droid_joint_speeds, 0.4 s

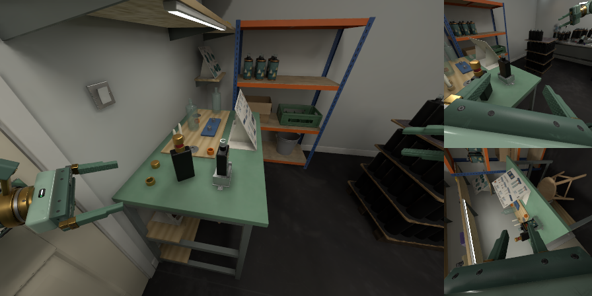R joints -47 65 83 121 130 -67 85, 409 -446 379, 81 41 -42, -34 -25 -91, 40. L joints 2 47 20 132 -94 70 -71, 415 231 286, 48 -85 -22, -87 -42 -25, 110. Torso joints 309. Base. Head -4 36. Camera 165 -6 560, 81 -6 -59, -7 -100 0

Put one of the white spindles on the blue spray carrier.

[0.18, -0.01, -0.10, -0.09, 0.45, -0.41, 0.29, 0.64, -0.01, -0.01, -0.01, -0.01, 0.00, 0.00, -0.02, 0.00, 0.007, 0.000, 0.000, 0.000, 0.00, 0.00]
